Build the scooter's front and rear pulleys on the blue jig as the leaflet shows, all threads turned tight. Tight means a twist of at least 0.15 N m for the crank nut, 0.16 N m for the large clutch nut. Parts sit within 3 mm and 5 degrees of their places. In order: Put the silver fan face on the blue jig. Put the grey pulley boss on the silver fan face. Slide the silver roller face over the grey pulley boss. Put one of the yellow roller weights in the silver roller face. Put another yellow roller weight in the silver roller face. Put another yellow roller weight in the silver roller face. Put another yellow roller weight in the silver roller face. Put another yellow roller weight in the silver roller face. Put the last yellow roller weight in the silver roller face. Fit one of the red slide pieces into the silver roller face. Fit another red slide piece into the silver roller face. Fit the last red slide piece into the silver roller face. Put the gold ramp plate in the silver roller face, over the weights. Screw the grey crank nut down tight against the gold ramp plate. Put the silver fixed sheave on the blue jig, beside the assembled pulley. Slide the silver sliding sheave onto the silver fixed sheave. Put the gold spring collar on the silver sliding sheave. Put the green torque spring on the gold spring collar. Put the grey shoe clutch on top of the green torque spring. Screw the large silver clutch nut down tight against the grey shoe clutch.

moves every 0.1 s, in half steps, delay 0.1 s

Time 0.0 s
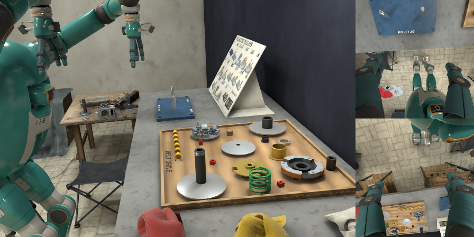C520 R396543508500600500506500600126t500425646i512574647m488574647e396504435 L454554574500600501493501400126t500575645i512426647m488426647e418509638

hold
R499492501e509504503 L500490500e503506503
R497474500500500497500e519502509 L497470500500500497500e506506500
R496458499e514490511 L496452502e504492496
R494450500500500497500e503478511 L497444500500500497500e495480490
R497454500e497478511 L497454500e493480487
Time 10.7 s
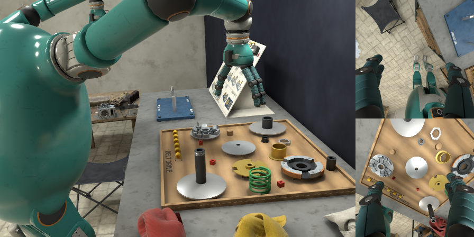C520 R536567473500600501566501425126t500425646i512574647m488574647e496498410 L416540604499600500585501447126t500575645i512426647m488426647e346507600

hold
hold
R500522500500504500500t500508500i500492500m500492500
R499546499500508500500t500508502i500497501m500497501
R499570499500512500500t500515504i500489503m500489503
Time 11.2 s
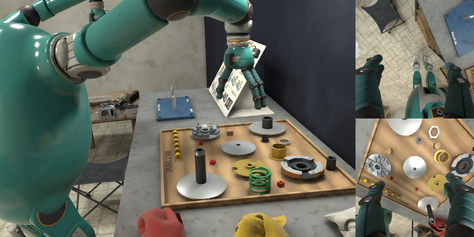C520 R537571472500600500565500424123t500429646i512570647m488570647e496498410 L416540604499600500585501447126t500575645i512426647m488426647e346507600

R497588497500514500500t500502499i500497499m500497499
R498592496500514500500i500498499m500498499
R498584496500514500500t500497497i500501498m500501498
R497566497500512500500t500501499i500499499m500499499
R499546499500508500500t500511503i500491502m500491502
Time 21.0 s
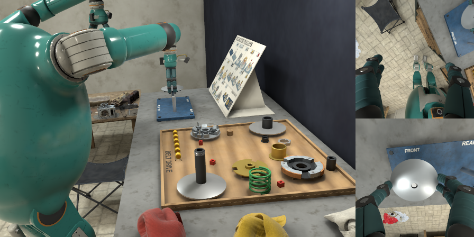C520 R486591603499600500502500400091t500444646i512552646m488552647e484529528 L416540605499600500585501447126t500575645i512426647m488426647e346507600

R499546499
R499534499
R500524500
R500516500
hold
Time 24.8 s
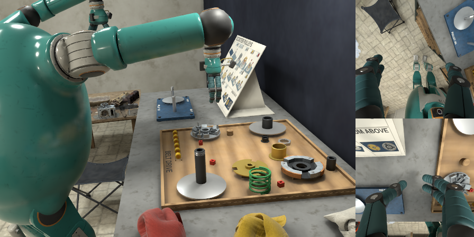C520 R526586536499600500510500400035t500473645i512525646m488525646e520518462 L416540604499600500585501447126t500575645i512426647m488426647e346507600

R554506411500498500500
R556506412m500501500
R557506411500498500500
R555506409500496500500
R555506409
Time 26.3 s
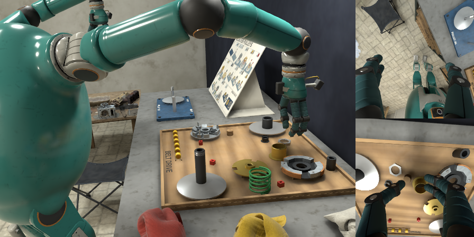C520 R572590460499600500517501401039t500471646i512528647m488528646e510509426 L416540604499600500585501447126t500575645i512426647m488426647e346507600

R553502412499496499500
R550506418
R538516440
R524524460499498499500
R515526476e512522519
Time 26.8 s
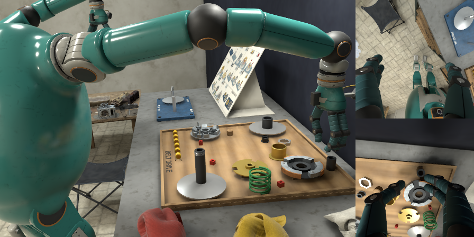C520 R585592439500600501520501402039t500471646i512528647m488528646e514516429 L416540604499600500585501447126t500575645i512426647m488426647e346507600

R510528490
R506518500
hold
hold
hold
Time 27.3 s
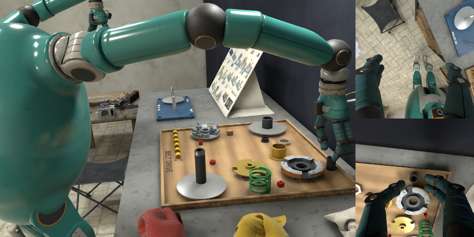C520 R587595436506600500521499402039t500471646i512528647m488528646e513515428 L415540605499600500585501447126t500575645i512426647m488426647e346507600

hold
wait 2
R506522505499502521500t500505500i500495500m500495500
R509534508498504528500
R500508506502498507500t500499500i500501500m500501500
Rt500497500i500503500m500503500
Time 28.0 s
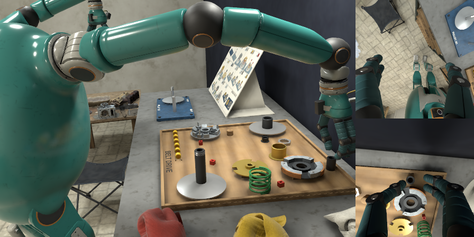C520 R589594434510600499519497402033t500475646i512525647m488525646e513515428 L415540605500600500585500447126t500575645i512426647m488426647e346507600

Ri500503500
hold
hold
R493496499500500508500
R480492498499500513500
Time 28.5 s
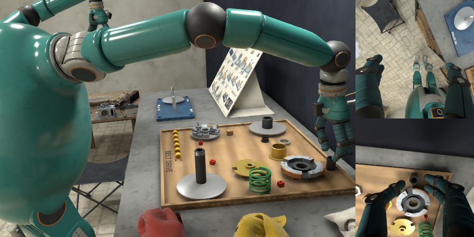C520 R588596436507600500520499402038t500472646i512527647m488527646e513515428 L416540605499600500585501447126t500575645i512426647m488426647e346507600

R470486497499500516500
R469486498500506514500
R480492498500528508500
R493498499499556504500
R500500500499582501500
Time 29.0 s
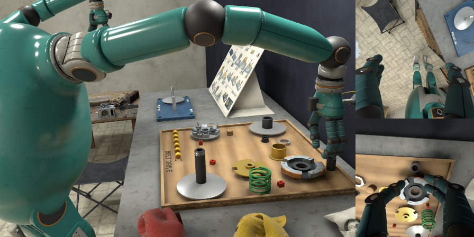C520 R581594435497600500512501401038t500472646i512527647m488528646e512513427 L416540604499600500585501447126t500575645i512426647m488426647e346507600

R500500500497598500500
R500500500497604500500
R500500500497606500500
R500500500497606500500
R500500500497608500500
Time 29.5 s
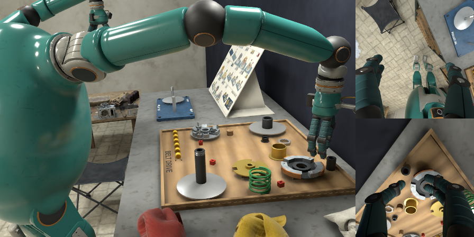C520 R581594435496600500429498429038t500472646i512527647m488528646e512513427 L416540604499600500585501447126t500575645i512426647m488426647e346507600

R500500500497608500500
R500500500497606500500
R500500500497606500500
R500500500497608500500
R500500500497608500500
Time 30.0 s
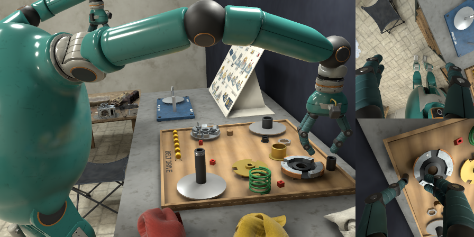C520 R581594435496600500403497523038t500472646i512527647m488528646e512513427 L416540604499600500585501447126t500575645i512426647m488426647e346507600

R500500500497602500500
R500500500500584500500
R500500500500560500500
R500500500500532500500
hold
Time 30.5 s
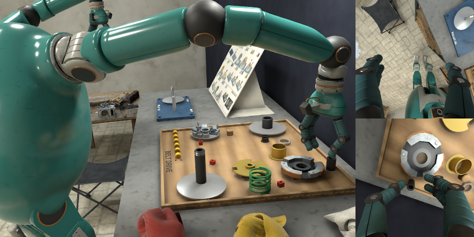C520 R581594435496600501453498588038t500472646i512527647m488528646e512513427 L416540604499600500585501447126t500575645i512426647m488426647e346507600

hold
R510498498500512500500i500501500
R520498499499524501500
R526498502499528501500
R526500502499530499500
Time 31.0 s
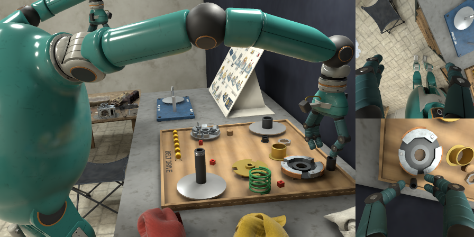C520 R583593435496600501466498594039t500472646i512528647m488528646e513516429 L416540604499600500585501447126t500575645i512426647m488426647e346507600

R520506499499530499500
R516514498499526499500
R510516498500516500500
R503514500
R500508500
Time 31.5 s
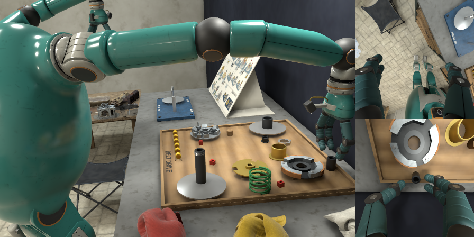C520 R588595435496600501489499599039t500472646i512528647m488528646e517523435 L416540604499600500585501447126t500575645i512426647m488426647e346507600

hold
hold
hold
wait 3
R499514501499500499500t500505500i500495500m500495500
R497524503498500496500
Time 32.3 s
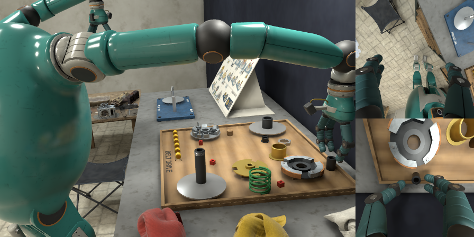C520 R588597435497600501489499599039t500472646i512528647m488527646e517524435 L416540604499600500585501447126t500575645i512426647m488426647e346507600

R499524501498500496500t500505500i500495500
R500516500t500505500i500495500m500495500
R500510500t500505500i500495500m500495500
Rt500505500i500495500
Rt500505500i500495500m500495500
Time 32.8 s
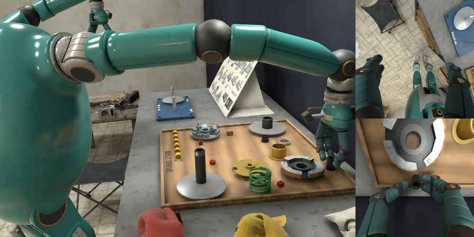C520 R588602435499600500489500599023t500480646i512520647m488520646e516524434 L416540604499600500585501447126t500575645i512426647m488426647e346507600

Rt500505500i500495500m500495500
Rt500505500i500495500
Rt500501500i500495500m500499500
Rt500506498i500496499m500496499
Rt500518492i500487495m500486495
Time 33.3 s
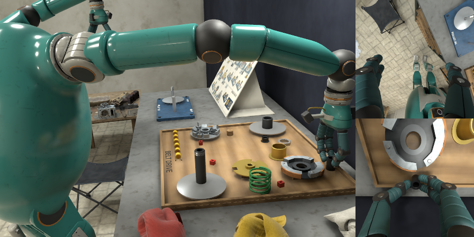C520 R588602435499600500489500599015t500484646i512515647m488517647e516524434 L416540604499600500585501447126t500575645i512426647m488426647e346507600

Rt500528484i500480490m500478490
Rt500522488i500483492m500482492
Rm500480492
Rt500520490
R500496500
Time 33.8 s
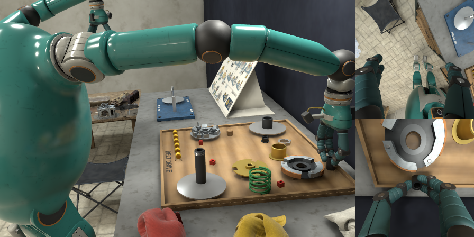C520 R588602435499600500489500599010t500487644i512513646m488516647e516524434 L416540604499600500585501447126t500575645i512426647m488426647e346507600

R501476501500498500500
R499452504500494500500
R491442519500484500500
R477448536500474500500t500522489i500482492m500479490
R465466560500468500500t500524487i500480491m500476489
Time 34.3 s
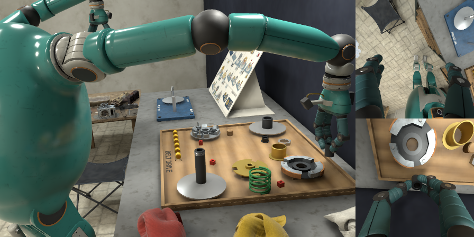C520 R587592438499600500480500598010t500487644i512513646m488516647e515518432 L416540604499600500585501447126t500575645i512426647m488426647e346507600

R454482578501466501500t500527485i500478490m500474488
R450492585501464501500t500528484i500477489m500473487
R449496586501464501500
R449498586501464501500
R450496585501464501500
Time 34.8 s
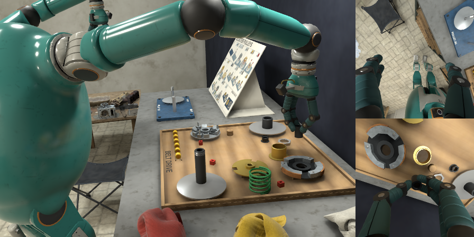C520 R574588460499600500449500586009t500488644i512512646m488515646e511509426 L416540604499600500585501447126t500575645i512426647m488426647e346507600

R450496585501464501500
R449498586501464501500
R447496585503464503500
R449496583503462503500
R449494583501462501500
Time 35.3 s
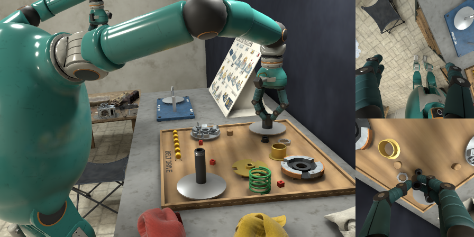C520 R560587484498600500422498563009t500488644i512512646m488515646e512510428 L416540604499600500585501447126t500575645i512426647m488426647e346507600

R450492585501464501500
R450492585501464501500e515510539 Le500500500
R449492583501464501500
R449490583501464501500
R449492583500464503500
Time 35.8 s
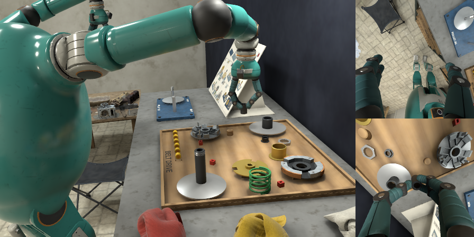C520 R546584507497600501405497532009t500488644i512512646m488515646e516513438 L416540604499600500585501447126t500575645i512426647m488426647e346507600

R450492585500464503500
R450492582501464501500
R450492582501464501500
R449492583501464501500
R449490583501464501500e501508575
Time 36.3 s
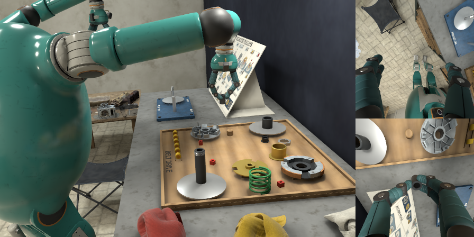C520 R532582530495600500400495497009t500488644i512512646m488515646e520518455 L416540604499600500585501447126t500575645i512426647m488426647e346507600

R450490585501464501500e497504579
R450490585500464500500 L500500500
R449492583500464500500
R449486583503464500500m500473486
R450488582503464500500
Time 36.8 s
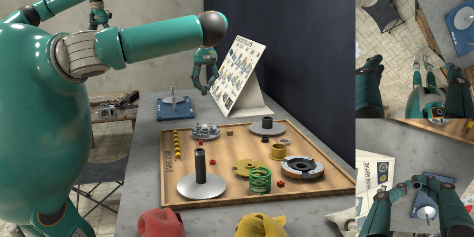C520 R517579554495600498407495463009t500488644i512512646m488515646e518521477 L416540604499600500585501447126t500575645i512426647m488426647e346507600

R450488582501464501500
R450488585501464501500
R450486585500464500500
R450486585501464499500
R449486583503464500500
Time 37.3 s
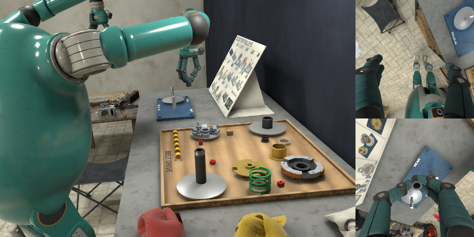C520 R503576577495600497426494433009t500488644i512512646m488515646e509522501 L416540604499600500585501447126t500575645i512426647m488426647e346507600

R450488582501464501500
R453490579500466500500
R454492578501468499500
R465502563501472499500
R474514545501478499500
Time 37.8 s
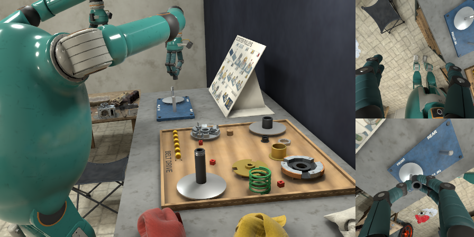C520 R490573599495600496452494413009t500488644i512512646m488515646e487521525 L416540605499600500585501447126t500575645i512426647m488426647e346507600

R488520524501486499500
R497520509
R501512501
hold
hold
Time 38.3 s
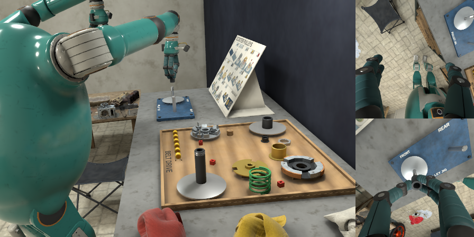C520 R487577603496600496460495409009t500488644i512512646m488515646e475523532 L416540604499600500585501447126t500575645i512426647m488426647e346507600

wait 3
R500500500
Rt500527485m500472485
hold
hold
R497510500
R496518502497498500500
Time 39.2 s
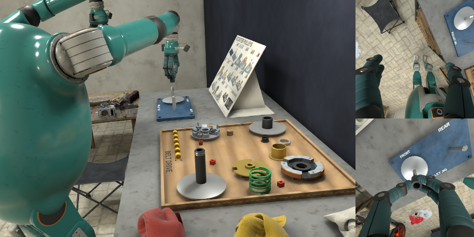C520 R487577603496600496460495409009t500487644i512512646m488515646e475523532 L416540604499600500585501447126t500575645i512426647m488426647e346507600

R497522500
R494518500
R497520500
R499516501
R500510500
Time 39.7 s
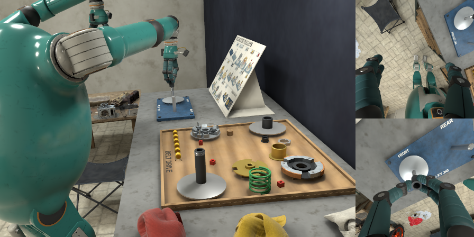C520 R486583604496600495460493408009t500487644i512512646m488515646e474526533 L416540604499600500585501447126t500575645i512426647m488426647e346507600

hold
R500500500
hold
hold
R500492500
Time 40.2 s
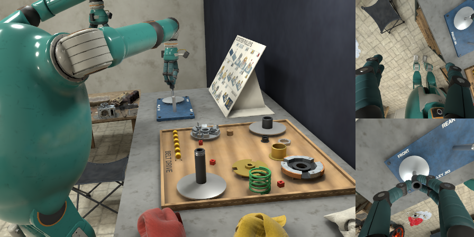C520 R486584604496600495460494408009t500487644i512512646m488515646e474527533 L416540604499600500585501447126t500575645i512426647m488426647e346507600

R500486500
R500484500
R500488500
R500492500
hold
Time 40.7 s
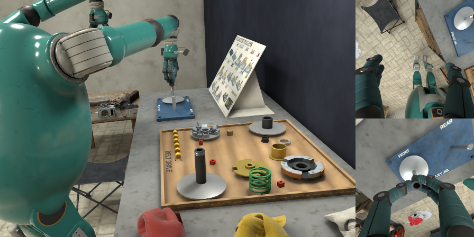C520 R486581604496600495460494408009t500487644i512512646m488515646e473525534 L416540604499600500585501447126t500575645i512426647m488426647e346507600

hold
R500500500
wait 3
R500508500
R499514499
R499514499500500497500
R500510500
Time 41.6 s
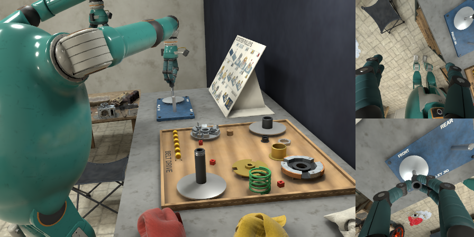C520 R486582604496600495460493408009t500487644i512512646m488515646e474526533 L416540604499600500585501447126t500575645i512426647m488426647e346507600

R500508500
hold
R500500500
hold
hold
R500494500
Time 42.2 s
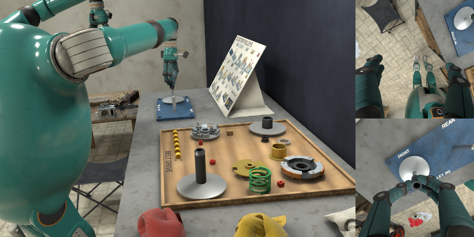C520 R486584604497600495460494408009t500487644i512512646m488515646e474527533 L416540604499600500585501447126t500575645i512426647m488426647e346507600

R500486500
R500484500
R500488500
R500492500
hold
